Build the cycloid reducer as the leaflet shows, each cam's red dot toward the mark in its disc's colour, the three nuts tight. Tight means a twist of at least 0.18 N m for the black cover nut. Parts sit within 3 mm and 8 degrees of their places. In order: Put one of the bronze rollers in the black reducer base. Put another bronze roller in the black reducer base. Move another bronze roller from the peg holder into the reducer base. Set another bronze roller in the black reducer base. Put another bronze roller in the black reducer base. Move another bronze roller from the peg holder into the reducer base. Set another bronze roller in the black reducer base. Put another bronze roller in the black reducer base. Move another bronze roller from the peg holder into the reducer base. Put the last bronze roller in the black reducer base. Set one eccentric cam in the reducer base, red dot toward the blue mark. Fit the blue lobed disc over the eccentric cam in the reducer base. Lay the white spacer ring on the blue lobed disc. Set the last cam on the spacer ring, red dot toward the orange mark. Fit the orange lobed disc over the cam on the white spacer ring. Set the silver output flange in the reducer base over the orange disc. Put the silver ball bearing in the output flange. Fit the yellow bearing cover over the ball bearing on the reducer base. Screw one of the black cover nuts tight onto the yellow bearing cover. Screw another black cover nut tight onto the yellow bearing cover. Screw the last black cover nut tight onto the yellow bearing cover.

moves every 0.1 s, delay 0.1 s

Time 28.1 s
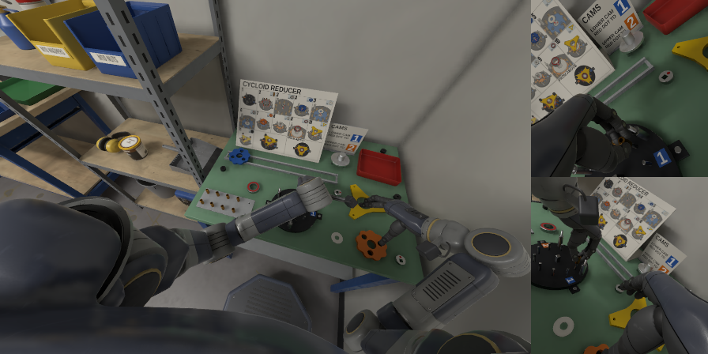C554 R584628302477597511478484596096t515488623i521606624m504606625r487607622l472604602e561631234 L543644332499600500473500404003t515463624i524446625m506445625r490457557l478458551e467626286 E516554

L499508499
L499510499
L498512499
L498511499
L499506499
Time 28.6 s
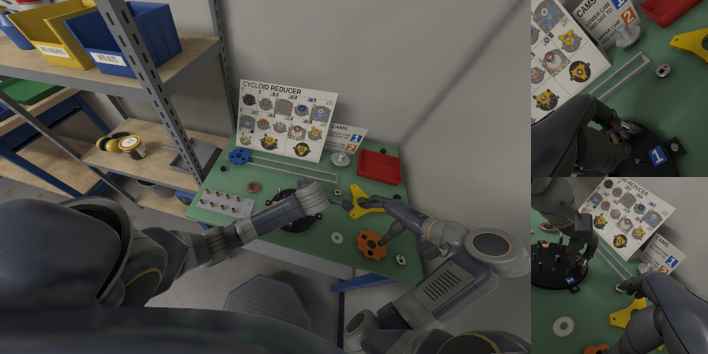C554 R584628302477597511478484596096t515488623i521606624m504606625r487607622l472604602e561631234 L542650332499600500473500404003t515463624i523446625m506445625r489457556l478458551e465627283 E516554

L499502499
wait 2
Lt499495499m500503499
Lt500498500i500501500m500501500
Lt500501500i500499500m500499500
Lt500502500i500498500m500498500
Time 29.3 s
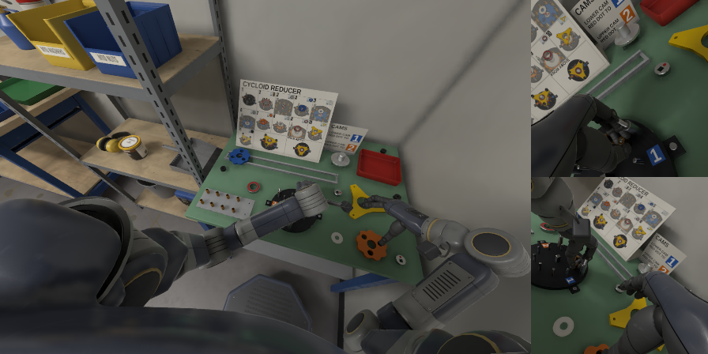C554 R584628302477597511478484596096t515488623i521606624m504606625r487607622l472604602e561631234 L542651332500600500473500404005t515464624i523445625m506444625r489457556l478458551e465627283 E516554

Lt500503500i500496500m500497500
Lt500504500i500496500m500495500
Li500494500m500494500r500502503l500501501
Lr500501503l501502505
Lt500501500r500502506l501502505
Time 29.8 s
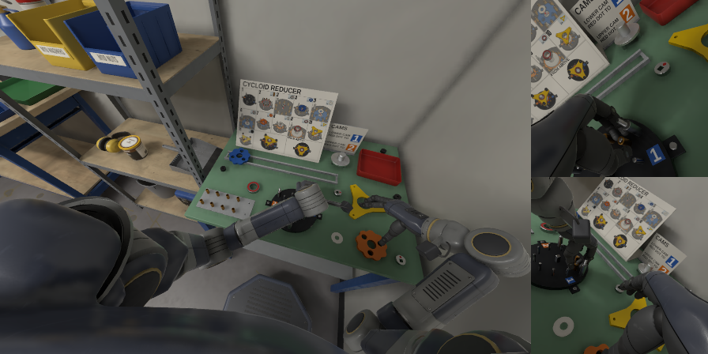C554 R584628302477597511478484596096t515488623i521606624m504606625r487607622l472604602e561631234 L542651332499600500473500404016t515469624i523438625m506437625r490458559l478460553e465627283 E516554

Lt500501500r500501504l500501502
L499498499l500500502
L499492499r500500502
L499485500
L500482500r500500502l500500502
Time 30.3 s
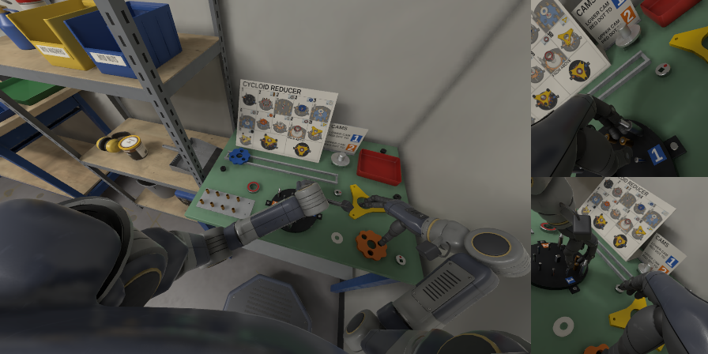C554 R584628302477597511478484596096t515488623i521606624m504606625r487607622l472604602e561631234 L542648332500600500473500404018t515469624i523437625m506437625r490459564l478461557e466626284 E516554

L498482499t500502500i500498500m500499500r500500502
L488482498
L476482497500501500500m500499500l501500501
L462486496
L450490495500502500500
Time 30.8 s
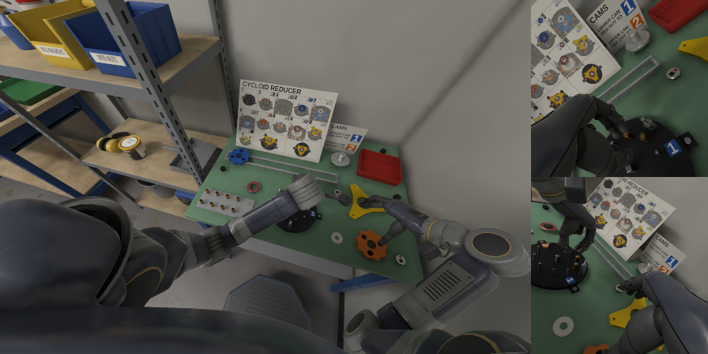C554 R584628302477597511478484596096t515488623i521606624m504606625r487607622l472604602e561631234 L533638331500600500472500404021t515471624i523435625m506435625r490459566l479461559e462628281 E516554

L445493494500502500500
L444496494500502500500
L445499494500502500500
L445501494500502500500
L445503494500502501500
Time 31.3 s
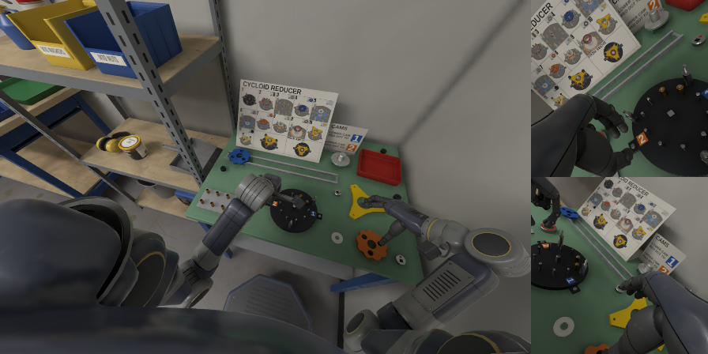C554 R584628302477597511478484596096t515488623i521606624m504606625r487607622l472604602e561631234 L506637328501600500469500405021t515471624i523435625m506435625r490459566l479461559e453632262 E516554

L445505494500502501500
L445508494500502501500
L448511495500502501500
L459515496500502500500
L471517497
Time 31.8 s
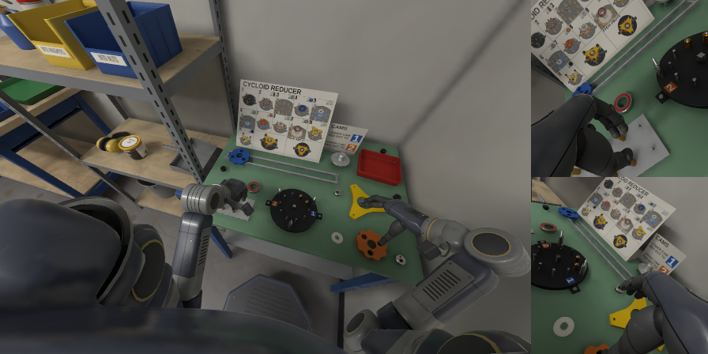C554 R584628302477597511478484596096t515488623i521606624m504606625r487607622l472604602e561631234 L475642325501600500465500406021t515471624i523435625m506435625r490459566l479461559e456628235 E516554

L485511498
hold
L499500499500500501500
hold
L500501498
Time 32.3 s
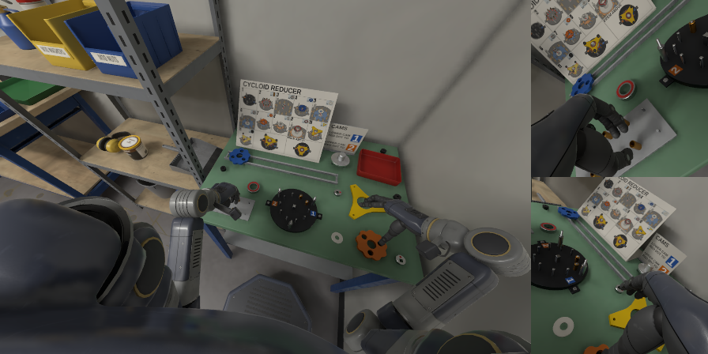C554 R584628302477597510478484596096t515488623i521606624m504606625r487607622l472604602e561631234 L471645325500600500464500407021t515471624i523435625m506435625r490459566l479461559e457627233 E516554

L501506497
L502510496500501500500
L502511497
L500510499
L499509499
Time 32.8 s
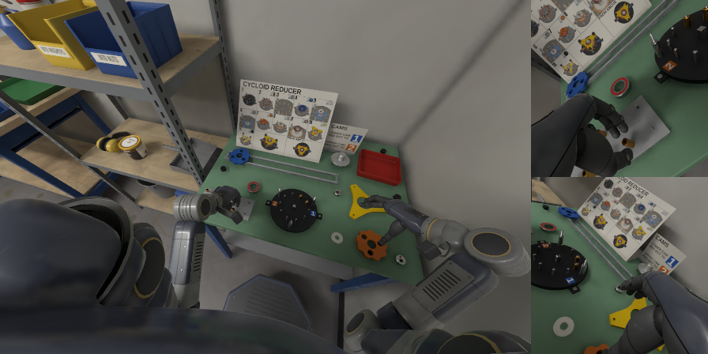C554 R584628302477597511478484596096t515488623i521606624m504606625r487607622l472604602e561631234 L472649324500600500464500407021t515471624i523435625m506435625r490459566l479461559e458626230 E516554

L500508499t500496500i500504500m500504500
L500505499t500495500m500505500
Li500505500m500505500
Lt500496500i500505500m500505500
Lt500496500i500505500m500504500
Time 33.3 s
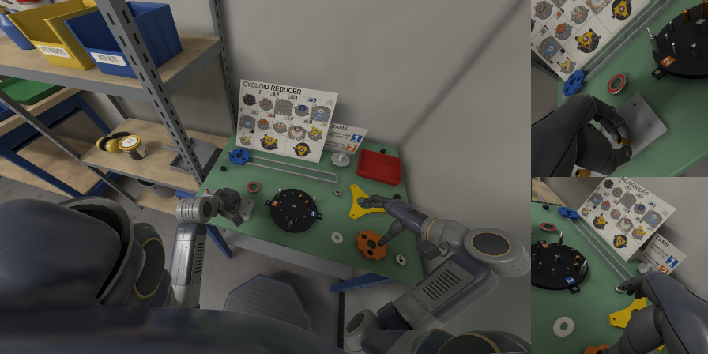C554 R584628302477597511478484596096t515488623i521606624m504606625r487607622l472604602e561631234 L472652324500600500464500407010t515466624i523441625m506441625r490459566l479461559e458625228 E516554

hold
Lt500499500i500501500m500502499
Lt500495498i500502499m500504498r500500498l500500498
L499498499t500496498i500501499m500503498r500500497
L499492499t500494498i500502499m500505498l501500497
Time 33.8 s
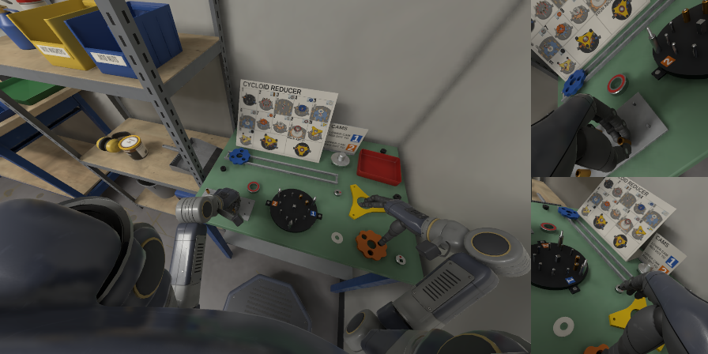C554 R584628302477597511478484596096t515488623i521606624m504606625r487607622l472604602e561631234 L472652324500600500464500407005t516463624i524445625m506443625r490459564l479461558e458625228 E516554

L501485499501501500500i499502500r500500497
L507482499501504501500t500493498i499503499r500500497l501499498
L514482499500508501500m499505498l500500498
L527483499499516500500r500500497l500500498
L539485499499523499500l500500498
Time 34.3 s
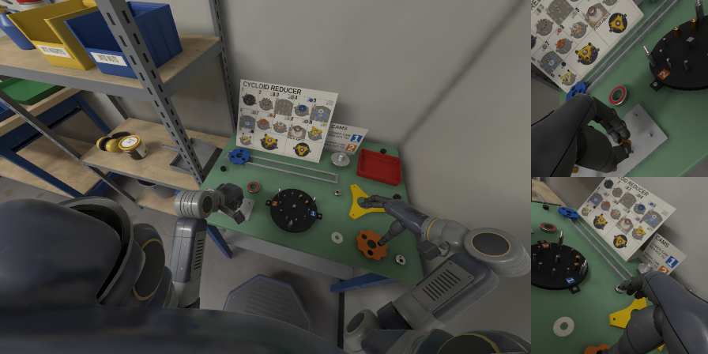C554 R584628302477597511478484596096t515488623i521606624m504606625r487607622l472604602e561631234 L477644324499600500455500411004t516463624i523446624m506443625r490459560l479460555e456627233 E516554

L546488499500527500500m500505498r500499497l500499498
L548490498500528500500t500491498m500506498l500499498
L548492498500528499500t500490497i500503499r500499498
L548494498500529499500t500489496i499504499m500507497r500499499l500499499
L549496498500529499500i499504499r500499499l500499499
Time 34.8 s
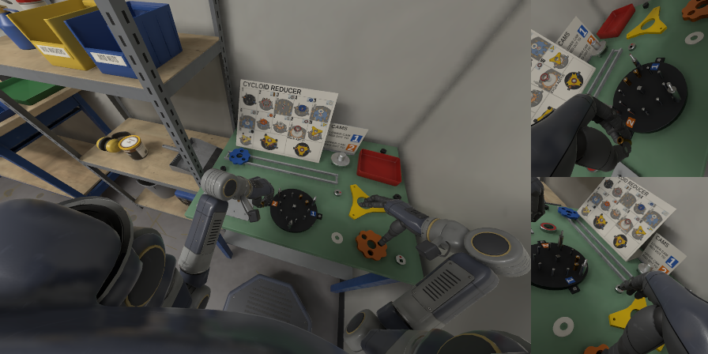C554 R584628302477597511478484596096t515488623i521606624m504606625r487607622l472604602e561631234 L502638324499600500416499445003t516462624i523446624m506444626r490458557l478459552e453632253 E516554

L549497499500529499500r500499499
L549499499500529499500t499490497
L549501498500528499500e509490547
L548504498500527499500e512488544
L543507499500526499500
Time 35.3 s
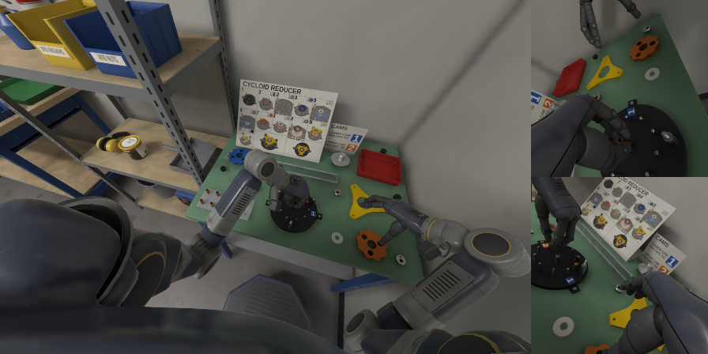C554 R584627302477597510478484596096t515488623i521606624m504606625r487607622l472604602e561631234 L532638323499600501400499502003t516462624i523446625m507444626r490457556l478458551e459627283 E516554

L533510499500519499500
L520512499500512499500
L509508499t499491497i500503499
hold
L499500500500500499500t498493498i500502499m499506497
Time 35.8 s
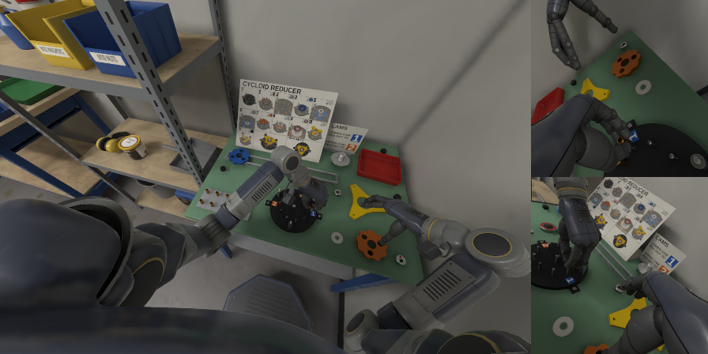C554 R584627302477597511478484596096t515488623i521606624m504606625r487607622l472604602e561631234 L543643322499600500403499523003t516462624i524446625m507444626r490457556l478458551e463624291 E516554

L499499500t498495498i499501499m499505497
Lm500505498
L499501501l501500501
L498503501500499499500t499493498i500502500m500505498
L498505500
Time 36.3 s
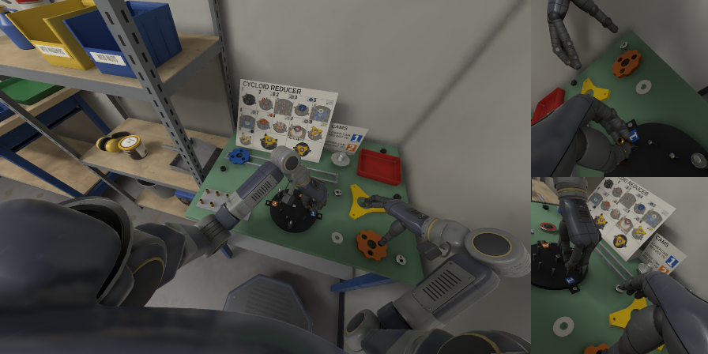C554 R584627302477597510478484596096t515488623i521606624m504606625r487607622l472604602e561631234 L543643323500600500403500523004t515463624i523446624m507443626r490457556l478458551e463624291 E516554

L499506499t499492498m499506497l500500499
L499509499
L499511499
L498511500
L498510500
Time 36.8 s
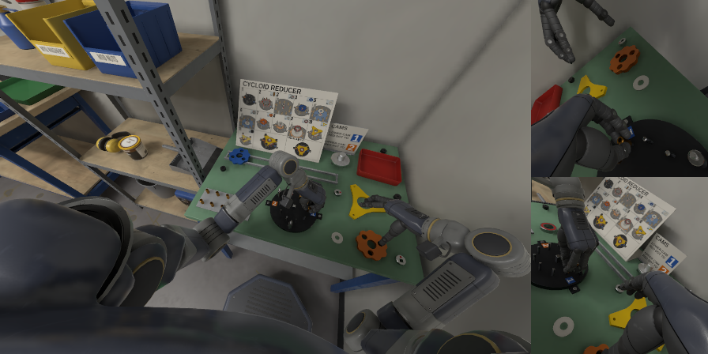C554 R584627302477597511478484596096t515488623i521606624m504606625r487607622l472604602e561631234 L542649323501600500403500523003t515463624i524446625m506444626r490457556l478458551e462625288 E516554

L499507499
Lt499494498
Lm500505498
hold
Lt499496498m500504498
Lt500499500i500501500m500501500
Lt500501500i500499500m500499500
Lt500502500i500497500m500498500
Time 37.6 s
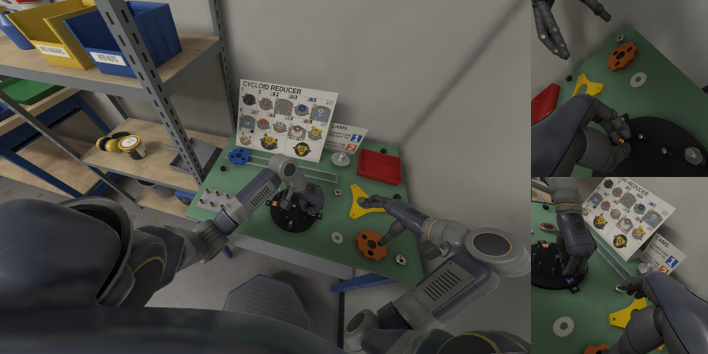C554 R584627302477597511478484596096t515488623i521606624m504606625r487607622l472604602e561631234 L542650323501600500403501523005t515464624i524446625m506443626r490457556l478458551e461626287 E516554

Lt500503500i500496500m500497500
Lt500504500i500495500m500496500
Lt500504500i500494500m500495500r500500504l500501503
Lr500502505
Lr500502508l501502506
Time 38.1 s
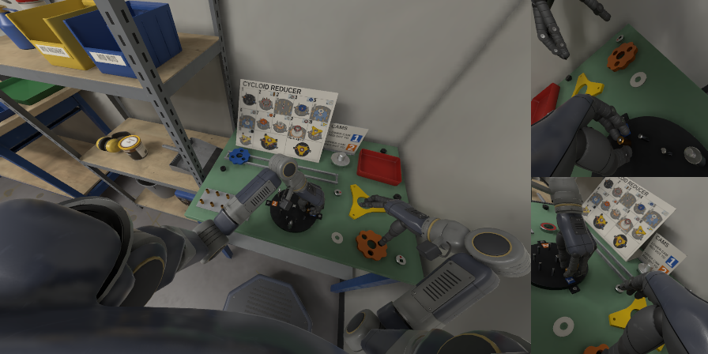C554 R584627302477597511478484596096t515488623i521606624m504606625r487607622l472604602e561631234 L542651323501600500403500523017t515469624i524438625m506437626r490458559l478459553e461626287 E516554

L499499500r500500505l501501503
L499498500r500500504
L499492500l500500502
L498484499t500502500i500498500m500499499
L491481501500497500500
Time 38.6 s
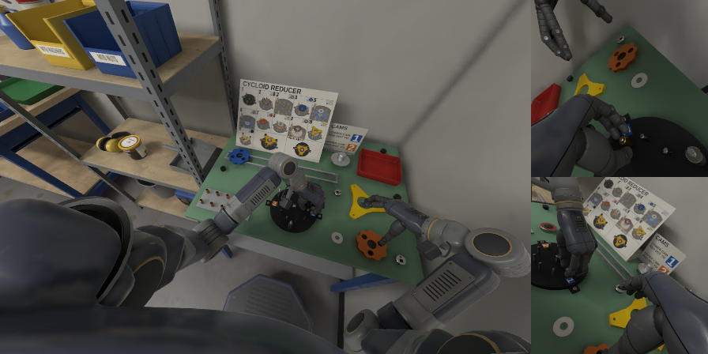C554 R584627302477597511478484596096t515488623i521606624m504606625r487607622l472604602e561631234 L542647323501600500403501523018t515470624i524437625m506436625r490459565l479461558e462625288 E516554

L480482503499493500500m500499500l500500502
L465484506499487500500r500500501
L453486508500482500500
L448490509500480500500
L447493510500480501500
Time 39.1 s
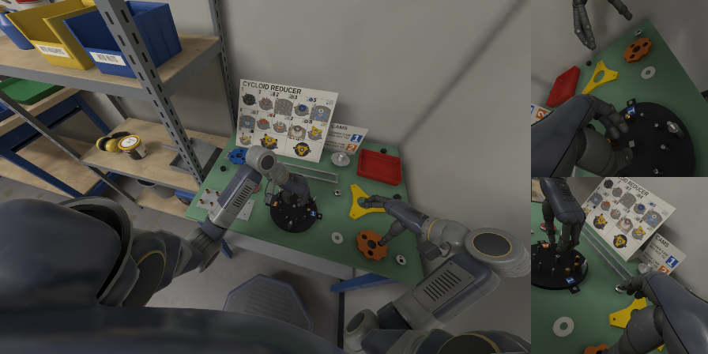C554 R584627302477597511478484596096t515488623i521606624m504606625r487607622l472604602e561631234 L522639327501600500400501496021t515471624i524435625m506435625r490459566l478461560e456629279 E516554

L447496510500480501500
L446498510500480501500
L446501511500480501500
L446503511500480501500
L447506510500480501500
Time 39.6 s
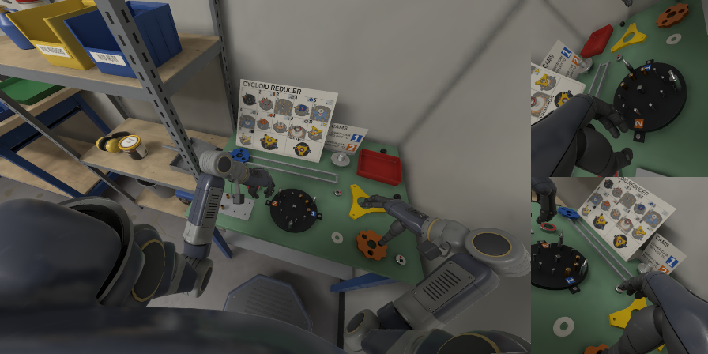C554 R584627302477597511478484596096t515488623i521606624m504606625r487607622l472604602e561631234 L496638333501600500407501462021t515471624i524435625m506435625r490459566l478461560e453631267 E516554

L450509509500481500500
L461513507500485500500
L474514504500490501500
L487510502500495501500
hold
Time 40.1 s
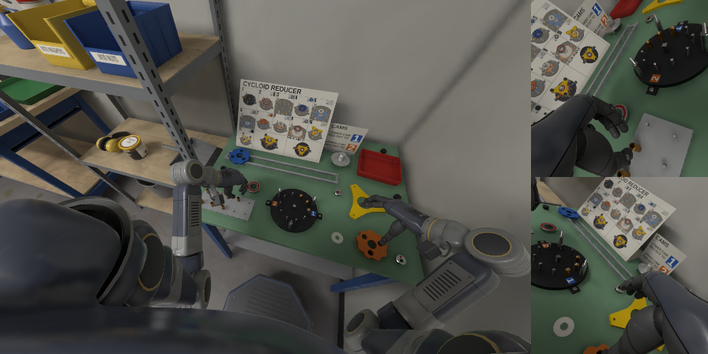C554 R584627302477597511478484596096t515488623i521606624m504606625r487607622l472604602e561631234 L475645337501600500422501438021t515471624i524435625m506435625r490459566l478461560e455632258 E516554

hold
hold
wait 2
L501499499
hold
hold
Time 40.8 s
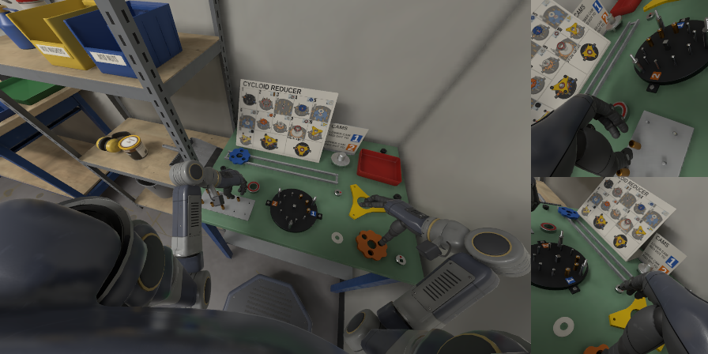C554 R584627302477597511478484596096t515488623i521606624m504606625r487607622l472604602e561631234 L475645337500600500421500438021t515471624i524435625m506435625r490459566l478461560e455632258 E516554

hold
L500505498
L500510497
L500511497
L499510498
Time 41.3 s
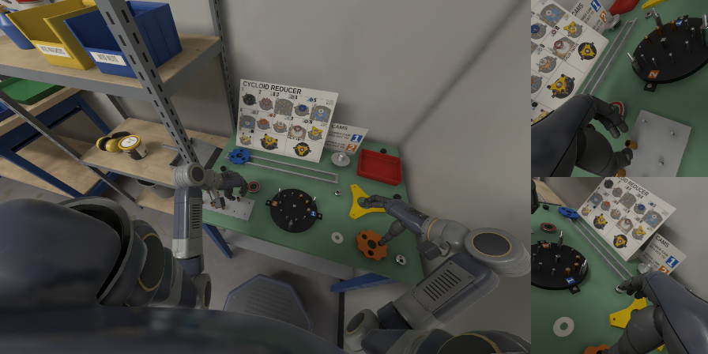C554 R584627302477597510478484596096t515488623i521606624m504606625r487607622l472604602e561631234 L475648336500600500421500438021t515471624i524435625m506435625r490459566l478461560e455632255 E516554

L499510499
L499508499
L500505499
hold
hold
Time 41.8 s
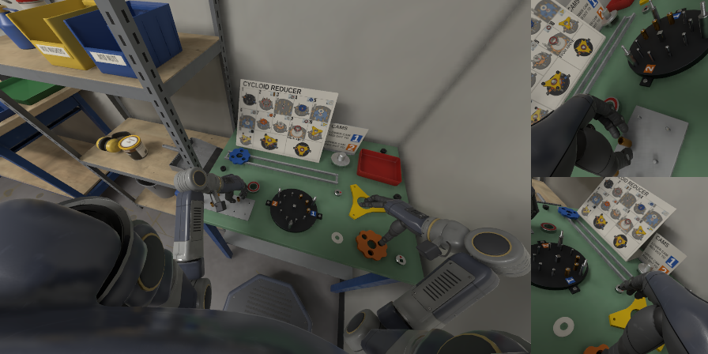C554 R584627302477597511478484596096t515488623i521606624m504606625r487607622l472604602e561631234 L475652336500600500421500438021t515471624i524435625m506435625r490459566l478461560e456632253 E516554

Lt500497500i500503500m500504500
Lt500496500i500504500m500505500
Li500504500m500505500
Lt500497500i500504500m500505500
Lt500497500i500504500m500504500
Lt500497500i500504500
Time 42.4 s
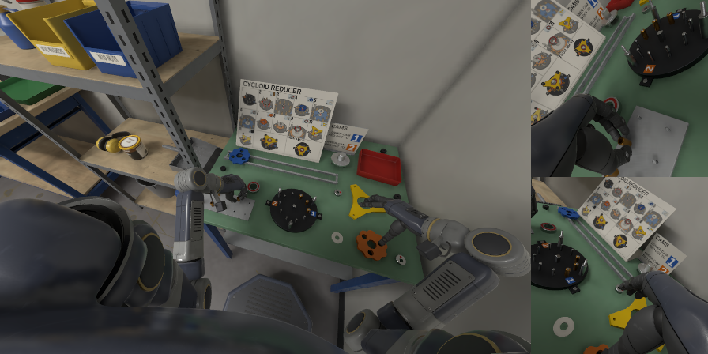C554 R584627302477597511478484596096t515488623i521606624m504606625r487607622l472604602e561631234 L475652336500600500421500438010t515466624i524441625m506442626r490459566l478461560e456632253 E516554

Lt500496500i500503500
Lt500499500i500501500m500502499
Lt500495498i499501499m500504498r500500498l501500498
Lt500496498r500500497
L499498499t500495499i500502500m500504499l501500497
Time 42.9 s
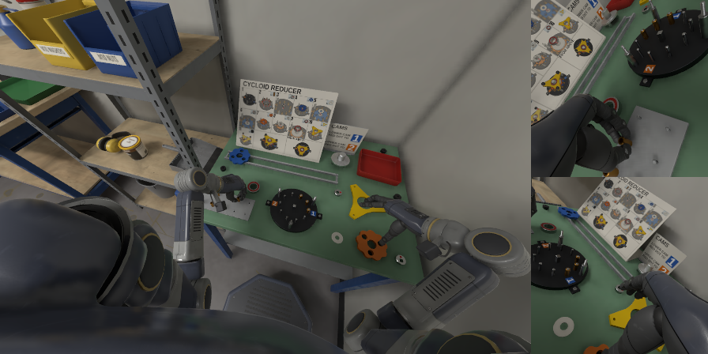C554 R584627302477597511478484596096t515488623i521606624m504606625r487607622l472604602e561631234 L475652336500600500421500438005t515464624i523444625m506444625r490459565l479461558e456632253 E516554

L499491499t500495499i500503500m500504499r500500497
L501484499t500493498i500504499m500505498r500500497l500500498
L508482496500503501500r500500497l500500498
L517481494499506501500t500492498i499504499m500505498r500500497l500499498
L530482490500510500500i499503499r500500497l501499498
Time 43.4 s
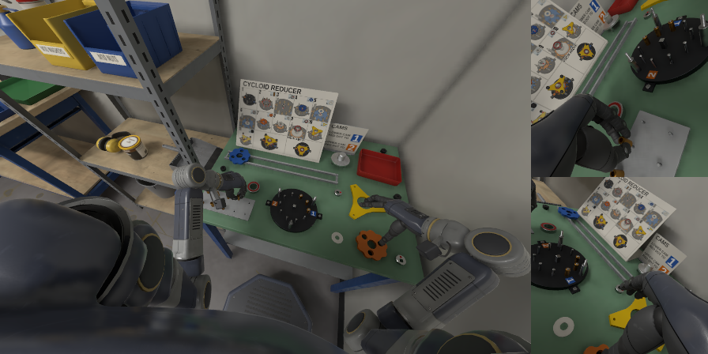C554 R584627302477597511478484596096t515488623i521606624m504606625r487607622l472604602e561631234 L478645335499600500420500440003t515463624i524445625m506445625r490460561l479461555e454632257 E516554

L542484486500514499500l500499498
L548487483500516500500t500493498r499499498l500499498
L549490483500516500500t500494498
L548493483500516499500t500495498i499502499m499504498r500499499
L548495483500516499500t500494498r500499499
